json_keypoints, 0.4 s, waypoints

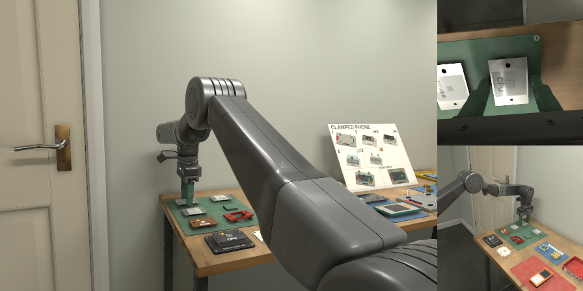R 799 160 841, 0 0 -100, 97 24 0, 58. Camera -103 189 1177, 98 -14 -17, -14 -99 3
{"arm": {"points": [798.5, 159.8, 961.5, 761.3, 150.5, 841.3, 836.7, 168.9, 841.6]}}

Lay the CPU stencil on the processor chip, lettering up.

{"arm": {"points": [798.7, 159.6, 961.7, 766.3, 151.5, 841.5, 832.1, 167.5, 841.8]}}
